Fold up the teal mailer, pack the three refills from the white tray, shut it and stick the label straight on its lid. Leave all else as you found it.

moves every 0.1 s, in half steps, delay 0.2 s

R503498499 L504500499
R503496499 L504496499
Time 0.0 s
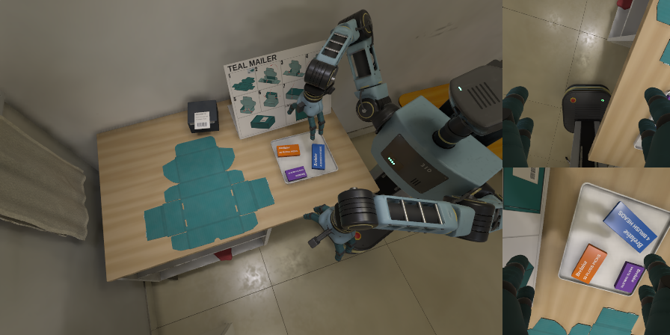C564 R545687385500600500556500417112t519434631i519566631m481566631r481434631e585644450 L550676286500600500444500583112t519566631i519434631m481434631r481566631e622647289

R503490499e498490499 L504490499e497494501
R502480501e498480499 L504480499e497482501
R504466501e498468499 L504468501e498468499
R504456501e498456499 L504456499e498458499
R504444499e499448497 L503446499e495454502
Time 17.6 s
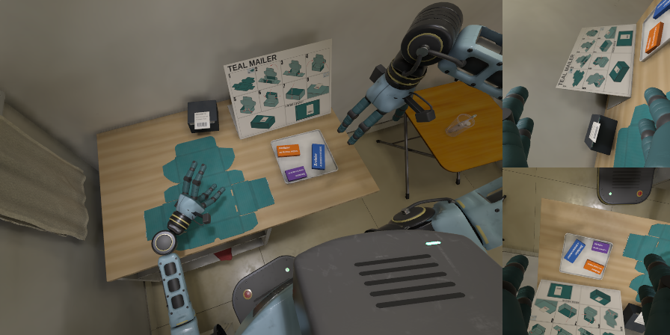C564 R566622338500600500413500451112t519434631i519566631m481566631r481434631e627579293 L462689318552503586526595481112t519566631i519434631m481434631r481566631e466688199

L471566280515530531500e522462406
L480540302516528527500e518462419
L486522330518524521500e514464435
L491510363515520518500e510470448
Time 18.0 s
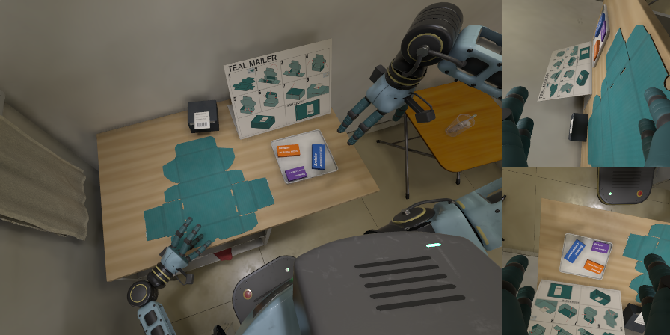C564 R566622338500600500413500451112t519434631i519566631m481566631r481434631e627579293 L455705281563510577505598483112t519566631i519434631m481434631r481566631e471683182

L493502398512516513500
L496500433510510508500
L497500461
L500500483504504501500
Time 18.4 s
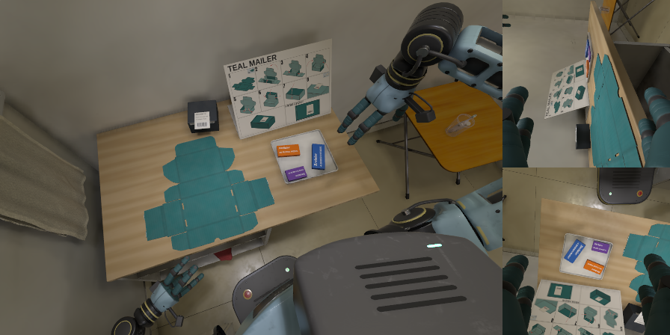C564 R566622338500600500413500451112t519434631i519566631m481566631r481434631e627579293 L454707260570511571494599491112t519566631i519434631m481434631r481566631e472678175

L500500494
hold
hold
R499500497
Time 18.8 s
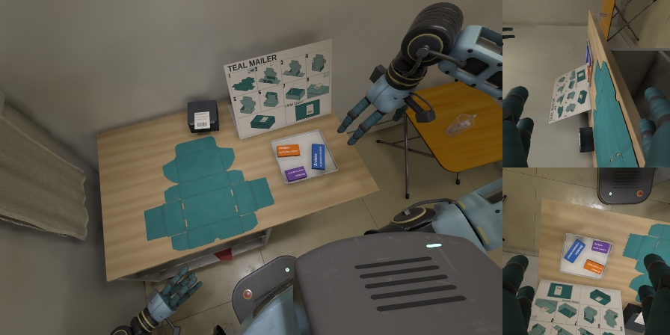C564 R566622338500600500413500451112t519434631i519566631m481566631r481434631e627579293 L454707257571510570493599493112t519566631i519434631m481434631r481566631e472678174

R494508494494502504500
R481526483483506511500
R464546468469510521500
R444564449451518530500
R426576427434528538500
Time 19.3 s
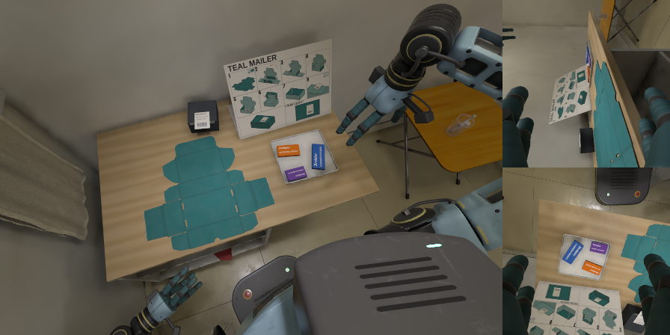C564 R565624336497600496412495452112t519434631i519566631m481566631r481434631e628580295 L454707257571510570493599493112t519566631i519434631m481434631r481566631e472678174

R407576404412538545500
R392564384389552546500
R382538372364564543500e521606562
R373506377339574537500e524628559
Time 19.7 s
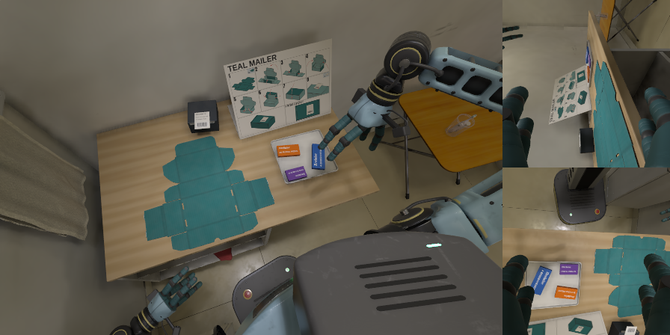C564 R552636324474589463411463474112t519434631i519566631m481566631r481434631e630589302 L454707257571510570493599493112t519566631i519434631m481434631r481566631e472678174

R367472409317584531500e523652550
R364454469309590526500e522670533
R369458547319596526500e511686517
R375492628349604525500e496692505
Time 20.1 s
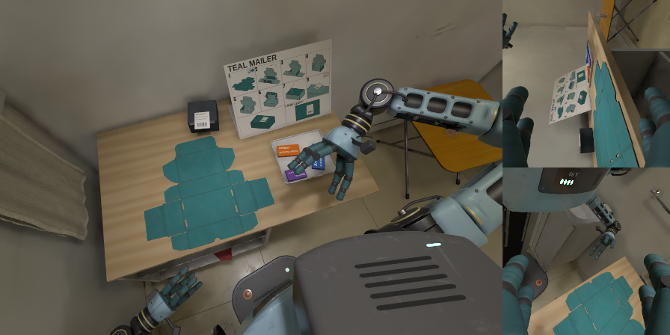C564 R531636305436528428425455549112t519434631i519566631m481566631r481434631e633610311 L454707257571510570493599493112t519566631i519434631m481434631r481566631e472678174

R381540689390614519500e475688500
R382592717430618501500e446682504
R374636708460610475500e415672513
R361670667477590450500
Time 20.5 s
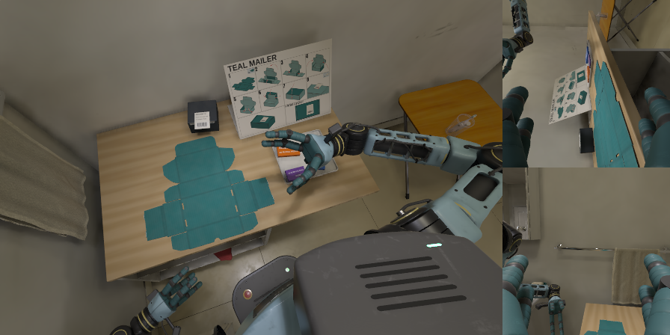C564 R511633326407472476473508596112t519434631i519566631m481566631r481434631e631640312 L454707257571510570493599493112t519566631i519434631m481434631r481566631e472678174

R343692604487562428500e357640526
R325698528493532411500e333618530 L499500497500500500500
R314692450500500398500e313590532
R319674381505472389500e296560530
